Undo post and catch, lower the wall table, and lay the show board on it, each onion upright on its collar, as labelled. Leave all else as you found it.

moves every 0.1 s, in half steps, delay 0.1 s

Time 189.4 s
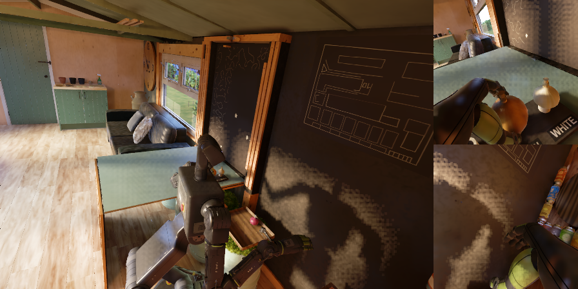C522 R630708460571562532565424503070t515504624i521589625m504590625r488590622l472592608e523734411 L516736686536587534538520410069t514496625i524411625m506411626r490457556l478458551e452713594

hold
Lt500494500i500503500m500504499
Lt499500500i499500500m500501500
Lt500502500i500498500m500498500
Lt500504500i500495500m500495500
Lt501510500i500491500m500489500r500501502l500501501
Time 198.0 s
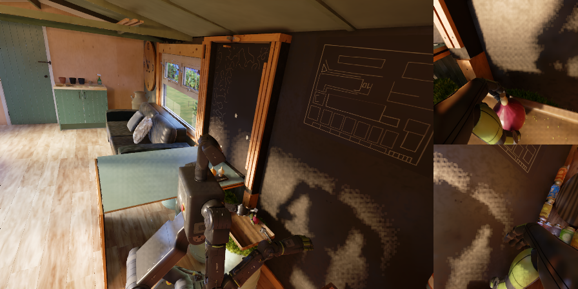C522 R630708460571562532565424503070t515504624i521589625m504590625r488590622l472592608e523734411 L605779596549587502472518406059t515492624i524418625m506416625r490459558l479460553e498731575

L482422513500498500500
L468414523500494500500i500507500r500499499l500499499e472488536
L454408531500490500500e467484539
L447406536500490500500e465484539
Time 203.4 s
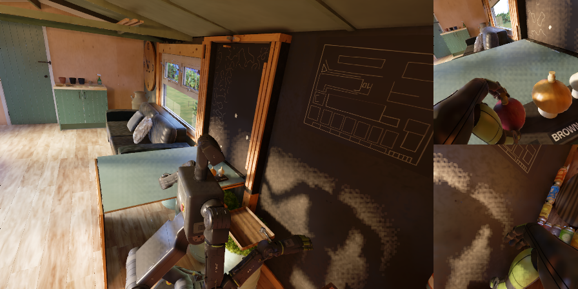C522 R630708460571562532565424503070t515504624i521589625m504590625r488590622l472592608e523734411 L496738673532588536549517414059t515491624i524418625m506416625r490457556l478458551e435710582

L502502498
hold
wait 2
L502498498t501493500i499504500m500503500
Lt501500500i500501500m500501500
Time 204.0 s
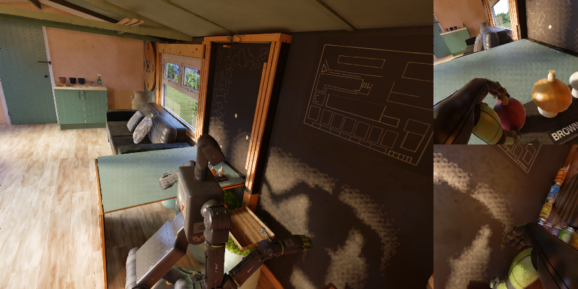C522 R630707460572562532565424503070t515504624i521589625m504590625r488590622l472592608e523734411 L496738673532588536549517414059t515491624i524418625m506416625r490457556l478458551e435710582

Lt500502500i500498500m500498500
Lt500504500i500496500m500496500
Lt500509500i500488500m500489500r500501502l500501501
Lt499510500i500489500r501503503l500500503
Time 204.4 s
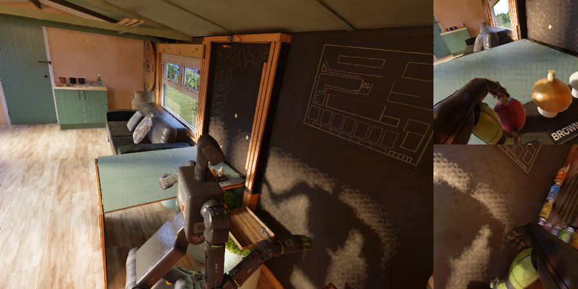C522 R630707460572562532565424503070t515504624i521589625m504590625r488590622l472592608e523734411 L496738673532587536549517414066t516495624i524414625m506413625r490458556l478458551e435710582

Lt499506500r500502506l500501503
Lt500501500r500501504l501502506
L500494500t500499500r500500503
L498486498r500500502l500500503
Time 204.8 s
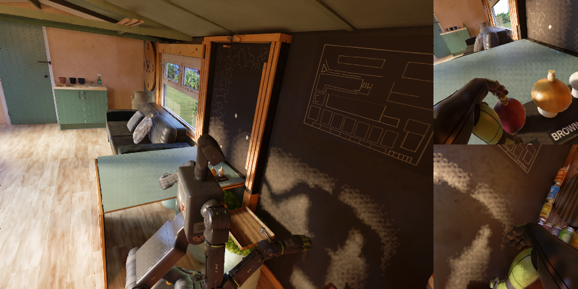C522 R630707460572562532565424503070t515504624i521589625m504590625r488590622l472592608e523734411 L496738673532588536549517414083t515503624i524405625m506405625r490460561l478460556e435710582

L495470495r500500502l500500502
L491450494r500500502
L489434492r500500502
L490424488r500500502e484476509
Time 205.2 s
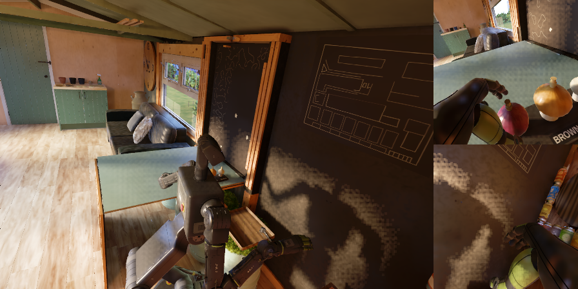C522 R630707460572562532565424503070t515504624i521589625m504590625r488590622l472592608e523734411 L494730672532587536549517414082t515502624i524405625m506405625r490460564l478461559e433708582

L504424478e489476514
L525432462e501484518
L545440449e512490524
L557444441e521488534
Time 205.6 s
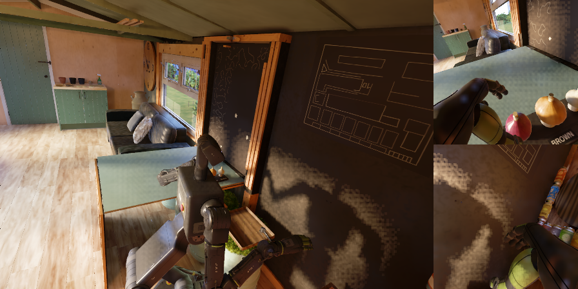C522 R629707460572562532565424503070t515504624i521589625m504590625r488590622l472592608e523734411 L496715665532587536549517414082t515502624i524405625m506405625r490460566l478461559e433704586

L561448437e525484543
L561450437e532480548
L552458448e531480544
L537472464
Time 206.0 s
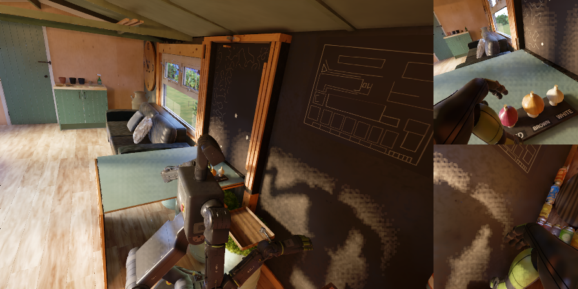C522 R630707460572562532565424503070t515504624i521589625m504590625r488590622l472592608e523734411 L508704652532587537549518415082t515502624i524405625m506405625r490460566l478461559e439700596

L522484479
L510492491500502500500
hold
hold
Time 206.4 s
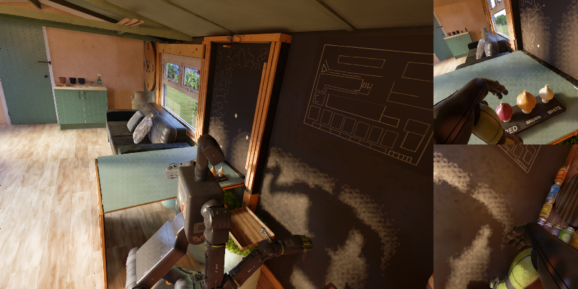C522 R630708460571562532565424503070t515504624i521589625m504590625r488590622l472592608e523734411 L512701649532587536548518414082t515502624i524405625m506405625r490460566l478461559e441699598

hold
hold
hold
hold
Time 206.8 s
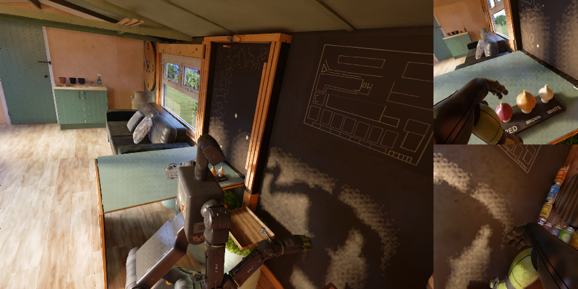C522 R630708460571562532565424503070t515504624i521589625m504590625r488590622l472592608e523734411 L512701649532587536548518414082t515502624i524405625m506405625r490460566l478461559e441699598

hold
hold
hold
hold
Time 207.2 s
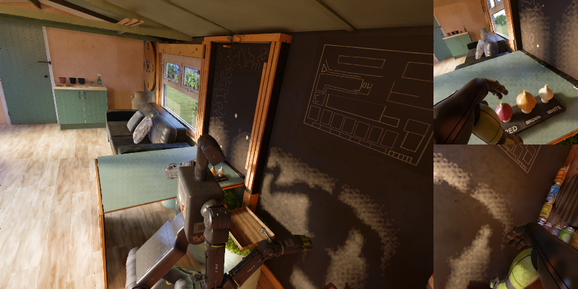C522 R630708460571562532565424503070t515504624i521589625m504590625r488590622l472592608e523734411 L512701649532587536548518414082t515502624i524405625m506405625r490460566l478461559e441699598

done
